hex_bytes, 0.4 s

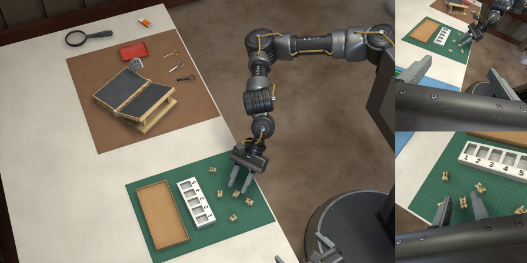R 98 1562 943, -37 71 -59, -85 -1 53, 36. L 232 1339 623, -38 48 79, 87 -9 48, 110. Camera 2413, -1 80 60, 100 2 0

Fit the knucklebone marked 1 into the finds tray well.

7A37F68C780A80782FB24800800800800800800000
